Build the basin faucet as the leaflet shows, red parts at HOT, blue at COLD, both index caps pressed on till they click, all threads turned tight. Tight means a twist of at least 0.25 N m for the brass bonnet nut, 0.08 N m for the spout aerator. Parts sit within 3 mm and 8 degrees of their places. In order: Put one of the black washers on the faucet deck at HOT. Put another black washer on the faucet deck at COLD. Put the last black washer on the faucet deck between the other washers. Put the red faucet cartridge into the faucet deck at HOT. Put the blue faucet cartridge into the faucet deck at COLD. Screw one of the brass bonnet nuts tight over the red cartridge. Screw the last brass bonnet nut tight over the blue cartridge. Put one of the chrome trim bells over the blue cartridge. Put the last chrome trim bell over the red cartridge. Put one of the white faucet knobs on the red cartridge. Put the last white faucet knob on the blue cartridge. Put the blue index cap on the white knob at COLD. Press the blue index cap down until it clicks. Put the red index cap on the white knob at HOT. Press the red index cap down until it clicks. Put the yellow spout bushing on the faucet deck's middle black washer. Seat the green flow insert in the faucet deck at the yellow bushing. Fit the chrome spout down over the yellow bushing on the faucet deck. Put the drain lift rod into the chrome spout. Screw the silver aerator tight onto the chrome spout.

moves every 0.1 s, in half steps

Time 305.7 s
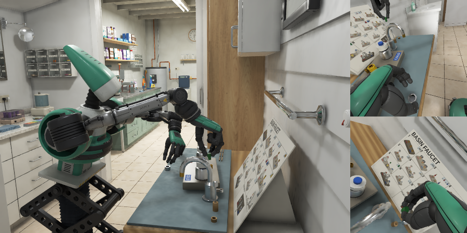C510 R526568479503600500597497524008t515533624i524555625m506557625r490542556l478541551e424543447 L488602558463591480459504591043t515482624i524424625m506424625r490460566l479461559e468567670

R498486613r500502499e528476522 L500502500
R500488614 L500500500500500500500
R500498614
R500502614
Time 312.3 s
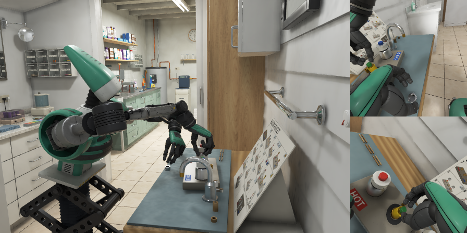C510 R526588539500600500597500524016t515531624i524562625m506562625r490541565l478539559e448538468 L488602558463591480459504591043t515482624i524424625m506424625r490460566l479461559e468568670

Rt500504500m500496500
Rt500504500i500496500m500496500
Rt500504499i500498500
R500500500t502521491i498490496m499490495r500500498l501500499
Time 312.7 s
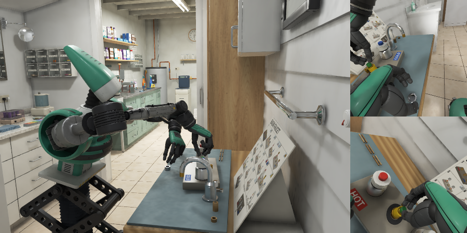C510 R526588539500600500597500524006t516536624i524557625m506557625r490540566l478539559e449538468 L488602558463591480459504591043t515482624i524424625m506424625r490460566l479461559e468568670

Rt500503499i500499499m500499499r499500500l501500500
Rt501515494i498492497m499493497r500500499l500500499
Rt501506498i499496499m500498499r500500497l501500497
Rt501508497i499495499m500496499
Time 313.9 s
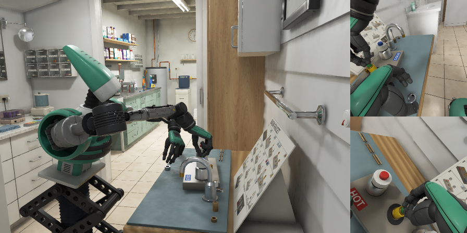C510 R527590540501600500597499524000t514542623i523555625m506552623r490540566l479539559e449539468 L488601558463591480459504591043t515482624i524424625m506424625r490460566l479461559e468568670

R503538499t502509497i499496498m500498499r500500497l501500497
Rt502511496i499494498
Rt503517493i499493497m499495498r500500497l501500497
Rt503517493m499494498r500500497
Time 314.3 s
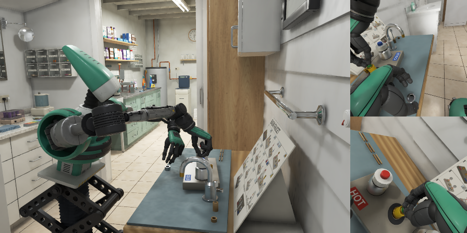C510 R526591540502600500597498524000t514543622i523553624m506551622r490540563l479539556e449539468 L487601558463591480459504591043t515482624i524424625m506424625r490460566l479461559e468568670

Rl500500498
Rt504516494m500496499r500500497l500500498
R505524498t503513495i499496498m500498499r500500499
R501508498t502503499i500502500m501504501r500500502l500500501
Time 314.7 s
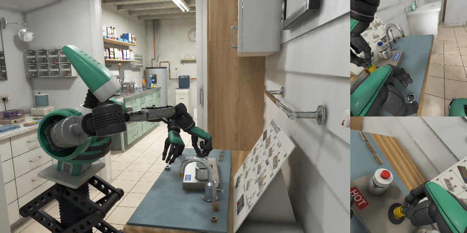C510 R526591540501600500597499524000t514543622i523553624m505550622r490540560l479539554e449539468 L487602558463591480459504591043t515482624i524424625m506424625r490460566l479461559e468568670

R501498498t502491502i501509502m501512503r500500504l500500503
R501492498t501486503i501511502m501514504
R498492499t501484502i500509501
Rt500491501m500507501r500500502l500500502
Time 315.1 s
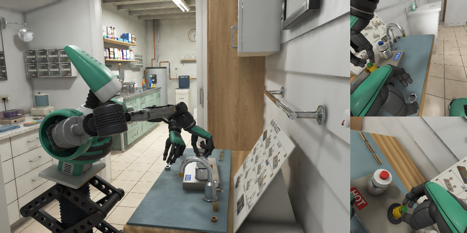C510 R526590540500600499597500524019t515530624i524564625m506564626r490540563l479539557e449539468 L488602558463591480459504591043t515482624i524424625m506424625r490460566l479461559e468568670

Rt500497500m500502500
Rt500501500r500500502l500500502
Rm500499500
R501496498500498500500t500498500i500503500m500502500
R500478494500492500500t500492500i500508500m500507500
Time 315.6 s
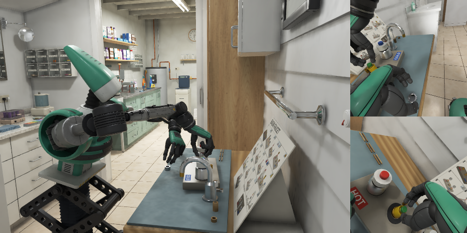C510 R526589539500600499597500525023t515528624i523566625m506566625r490540566l478539559e449539467 L488602558463591480459504591043t515482624i524424625m506424625r490460566l479461559e468568670

R499460487500482500500e487490489
R498452467500472500500m500505500e477492476
R498454450502466501500
R498458435502462501500
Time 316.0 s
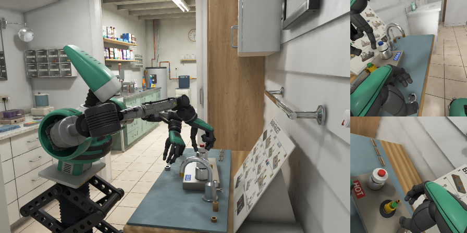C510 R526580532501600500590499543036t515521624i523572625m506572625r490540566l478539559e445538463 L488602558463591480459504591043t515482624i524424625m506424625r490460566l479461559e468568670

R498462428502460501500
R498466424502460501500
R496470423502460501500
R497472421500460500500
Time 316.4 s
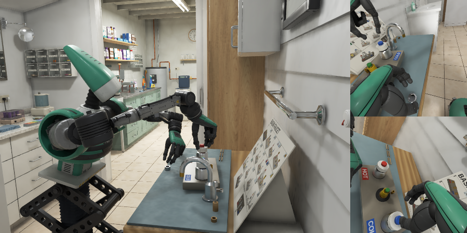C510 R525573517501600501575498567036t515521624i523573625m506572625r490540566l478539559e440543456 L488602558463591480459504591043t515482624i524424625m506424625r490460566l479461559e468568670

R498474419500460500500
R497478421500460500500e496508494
R497480421500460500500e500502500
R498484424500460500500
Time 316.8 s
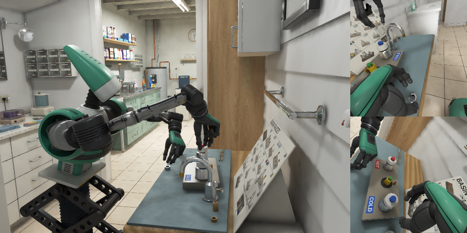C510 R525568500501600502553498585036t515521624i523573625m506572625r490540566l478539559e438545455 L488601558463591480459504591043t515482624i524424625m506424625r490460566l479461559e468568670

R497488426502460501500
R497500432502460501500
R498506439500460500500
R500512457500466500500
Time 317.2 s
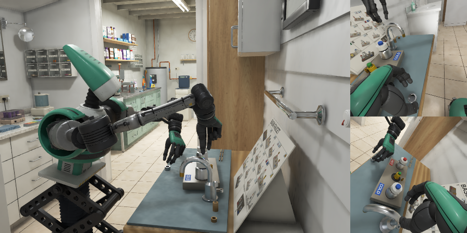C510 R524568487501600503528497596036t515521624i523573625m506572625r490540566l478539559e442547457 L488602558463591480459504591043t515482624i524424625m506424625r490460566l479461559e468567670

R499516476500474500500
R499512491
R499504497
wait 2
R500500500
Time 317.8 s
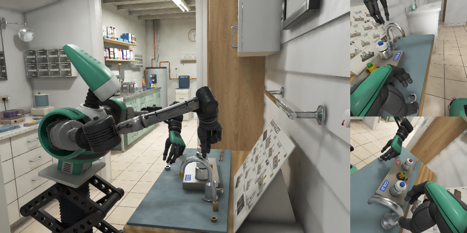C510 R524570485501600503520497598036t515521624i523573625m506572625r490540566l478539559e444547460 L488602558463591480459504591043t515482624i524424625m506424625r490460566l479461559e468567670

R500508500t500505500i500496500m500495500
R503524499
R503534499t500505500i500496500m500495500
R501538498t500504500i500496500m500495500
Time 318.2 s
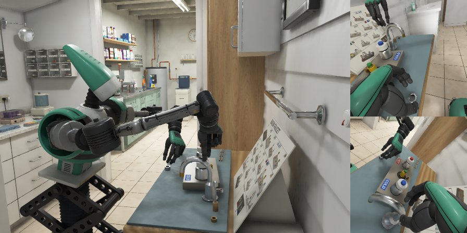C510 R525574485501600503520497598027t515526624i523569625m506568625r490540566l478539559e444549459 L488602558463591480459504591043t515482624i524424625m506424625r490460566l479461559e468567670

R500530500t500504500i500496500m500495500
R499522502t500504500i500496500m500495500
R499512502t500504500i500496500m500495500
Rt500504500i500496500m500495500e495496496
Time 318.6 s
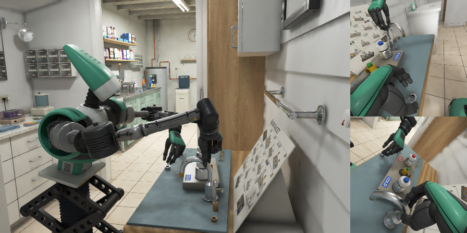C510 R525579485501600503521497598018t515530624i523564625m506562626r490540566l478539559e443552458 L488602558463591480459504591043t515482624i524424625m506424625r490460566l479461559e468567670

Rt500502500i500496500m500494500
Rt500499499i500496500m500500499
Rt500499500i500495500
Rt500510498i500498499m500495498
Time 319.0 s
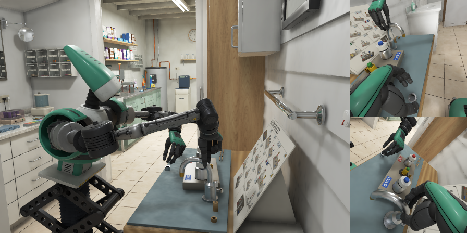C510 R525579485501600503521497598016t515529624i524560626m506560625r490540566l478539559e443551458 L488602558463591480459504591043t515482624i524424625m506424625r490460566l479461559e468568670

Rt501520495i499495498m499490497r500500497l501500498
Rt501519494i499495497
Ri499493497r500500497l501501497
Rt501516495m500490496r500500497
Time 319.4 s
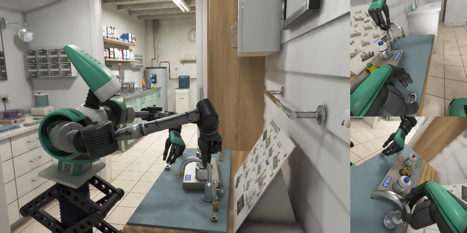C510 R525579485501600503521497598013t515533624i524561625m506560626r490540563l479539557e443551458 L488602558463591480459504591043t515482624i524424625m506424625r490460566l479461559e468568670

Rr500500497l500500498
Rr500500497l500500498
R500488500
R500468500i498493498r500501497l500501498
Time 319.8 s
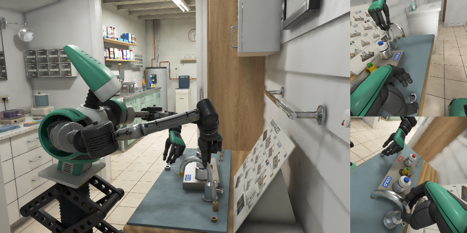C510 R525579485501600503521497598013t516532624i524561625m506559626r491540560l479540554e443551458 L488602558463591480459504591043t515482624i524424625m506424625r490460566l479461559e468568670

R500448500t501517494l500501498
R497436501t501519493i498491497m499489495l500501498
R498428506t501522492i499490497m499488494r499501499l500501498
R499416508m499487494r499501499
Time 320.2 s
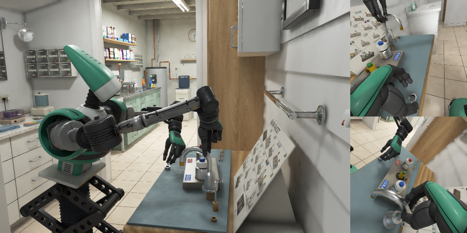C510 R525568485501600503520497598012t516533624i524561625m506559626r490541557l478541552e445546461 L488602558463591480459504591043t515482624i524424625m506424625r490460566l479461559e468568670

R497412523500498500500
R497412546i498490496r500501499e514452536
R497422572498496499500
R496438591498494499500
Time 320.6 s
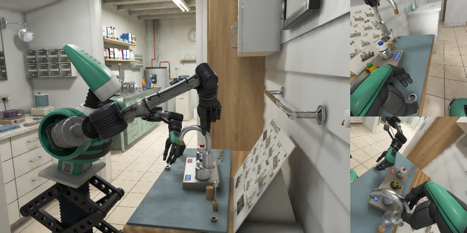C510 R525551493501600503519497598012t516532624i524561625m505558625r490542556l478542551e448537468 L488601558463591480459504591043t515482624i524424625m506424625r490460566l479461559e468567670

R495464604
R496480608500496500500
R495492610502496501500e513496520
R495504610502494501500e516498524
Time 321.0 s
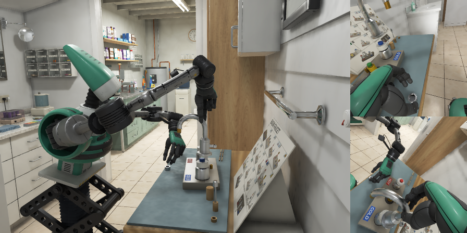C510 R524546515501600503515497599012t516532624i524561625m505558625r490542556l478542551e451536473 L488602558463591480459504591043t515482624i524424625m506424625r490460566l479461559e468567670

R496516608500494500500e515500523
R495528605501494498500e515506521
R495536588501496498500e515512517
R496540563502496501500e511516511
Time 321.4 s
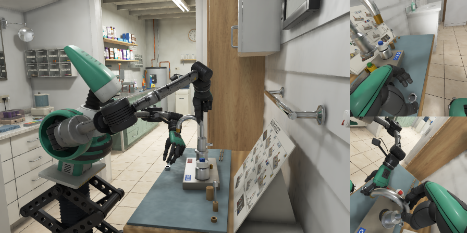C510 R523552535501600502512497599012t516532624i524560625m505558625r490542556l478542551e455537478 L488602558463591480459503591043t515482624i524424625m506424625r490460566l479461559e468568670

R497530535
R497516514
hold
hold
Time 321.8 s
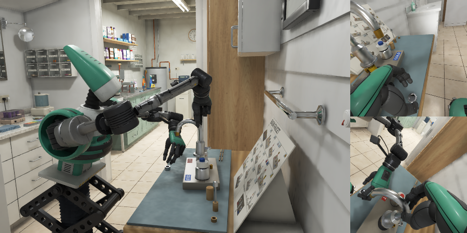C510 R523556540500600503511497599012t516532624i524560625m505558625r490542556l478542551e455538478 L488602558463591480459504591043t515482624i524424625m506424625r490460566l479461559e468568670

hold
hold
hold
hold
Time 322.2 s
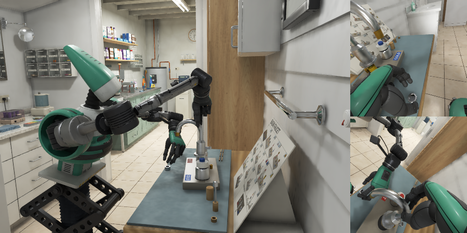C510 R523556540500600503511497599012t516532624i524560625m505558625r490542556l478542551e455538478 L488602558463591480459504591043t515482624i524424625m506424625r490460566l479461559e468568670

hold
hold
R502498501500494500500
R506502500500488500500
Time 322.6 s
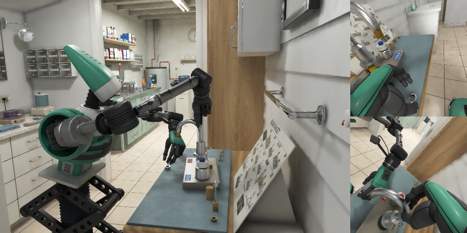C510 R523556540500600503509497600012t516532624i524560625m505558625r490542556l478542551e456538479 L488602558463591480459504591043t515482624i524424625m506424625r490460566l479461559e468568670

R507506499500488500500t500522492m500488494r500501499
R507512499500490500500
R503514499
R500516500
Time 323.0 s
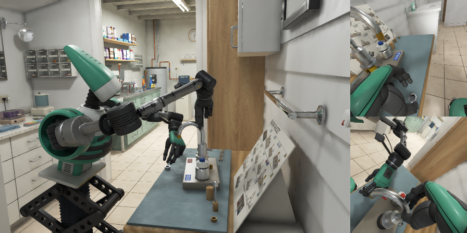C510 R525559540500600503502497600012t515532624i524560625m505558625r490543556l478542551e458540481 L488602558463591480459504591043t515482624i524424625m506424625r490460566l479461559e468568670

hold
R498502499
hold
hold
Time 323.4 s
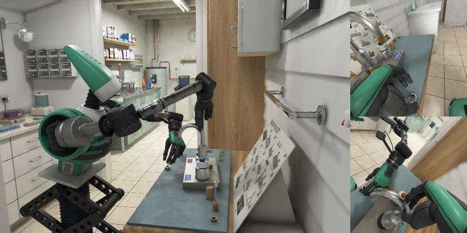C510 R525561540500600503502497600012t515532624i524560625m505558625r490543556l478542551e457541481 L488602558463591480459504591043t515482624i524424625m506424625r490460566l479461559e468568670

R500498500
R499502502500502500500
R497504501
R498504499
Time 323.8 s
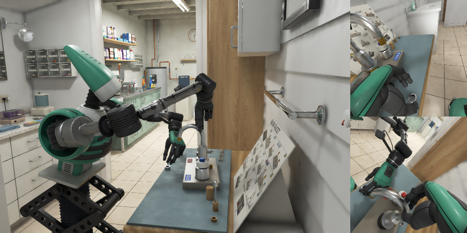C510 R525561540500600503503497600012t515532624i524560625m505558625r490543556l478542551e457541480 L488602558463591480459504591043t515482624i524424625m506424625r490460566l479461559e468568670

R498504499
R499504502
R497504501
R497502501t500522492m500487493
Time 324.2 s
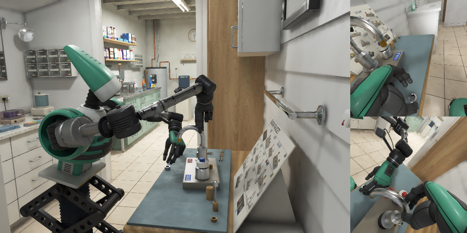C510 R525563540500600503503497600012t515532624i524560625m505558625r490543556l478542551e457542480 L488602558463591480459504591043t515482624i524424625m506424625r490460566l479461559e468568670

R496502499
R494502498
R494504498
R492504499
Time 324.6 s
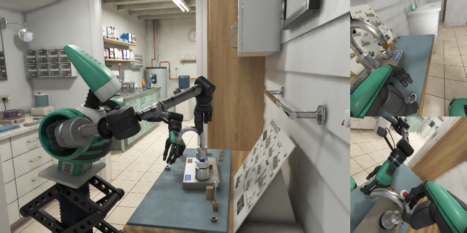C510 R524564540500600503503497600012t515532624i524560625m505558625r490543556l478542551e457543478 L488602558463591480459504591043t515482624i524424625m506424625r490460566l479461559e468568670

R492506499
R494508498
R496512499
R501516498
